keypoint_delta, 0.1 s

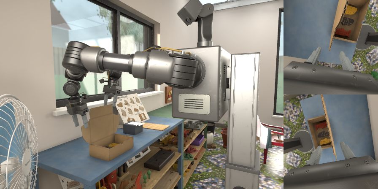R -205 177 1182, -14 96 -23, -85 0 52, 60. L -325 255 986, 12 97 19, 86 0 -52, 60. Base. Camera 447, 0 10 100, 100 1 0

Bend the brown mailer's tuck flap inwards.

R498505499466499521534499480 L503524506465501521534501479 B500500500
